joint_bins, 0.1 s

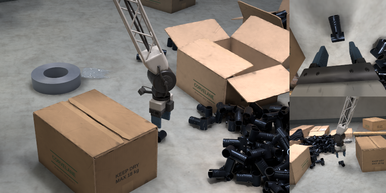R joints -32 74 41 42 -1 23 -133, 789 478 93, 1 0 -100, 24 97 0, 60. Camera 1211 -1079 1085, -26 84 -48, 95 30 1

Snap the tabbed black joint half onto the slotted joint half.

128 123 129 131 128 128 128 164
